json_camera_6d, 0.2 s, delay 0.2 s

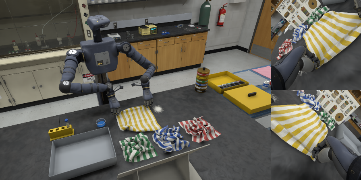R -139 185 1395, 6 85 52, 45 44 -78, 0, tips 14 37 125, 22 50 125, 4 53 126, -12 47 122, -28 49 109. L 90 132 1461, 6 85 53, -16 -51 84, 0, tips 17 -41 124, 22 -48 125, 8 -53 126, -13 -47 122, -27 -49 109. Base. Camera 899, -5 -85 -52
{"right": {"position": [-0.139, 0.185, 1.395], "rotation": [0.893, -0.280, 0.353, 0.446, 0.444, -0.777], "gripper": 0.000, "thumb": [0.014, 0.037, 0.125], "index": [0.022, 0.050, 0.125], "middle": [0.004, 0.053, 0.126], "ring": [-0.012, 0.047, 0.122], "little": [-0.028, 0.049, 0.109]}, "left": {"position": [0.090, 0.132, 1.461], "rotation": [-0.985, 0.133, -0.107, -0.161, -0.511, 0.844], "gripper": 0.000, "thumb": [0.017, -0.041, 0.124], "index": [0.022, -0.048, 0.125], "middle": [0.008, -0.053, 0.126], "ring": [-0.013, -0.047, 0.122], "little": [-0.027, -0.049, 0.109]}, "base": [0.000, 0.000, 0.000]}

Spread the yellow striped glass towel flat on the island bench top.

{"right": {"position": [-0.143, 0.162, 1.382], "rotation": [0.894, -0.270, 0.358, 0.446, 0.453, -0.772], "gripper": 0.000, "thumb": [0.021, 0.081, 0.099], "index": [0.018, 0.024, 0.112], "middle": [0.005, 0.039, 0.119], "ring": [-0.012, 0.047, 0.122], "little": [-0.027, 0.050, 0.109]}, "left": {"position": [0.088, 0.108, 1.445], "rotation": [-0.987, 0.120, -0.105, -0.152, -0.518, 0.842], "gripper": 0.000, "thumb": [0.022, -0.083, 0.098], "index": [0.018, -0.025, 0.112], "middle": [0.005, -0.040, 0.118], "ring": [-0.013, -0.048, 0.122], "little": [-0.027, -0.049, 0.109]}, "base": [0.000, 0.000, 0.000]}
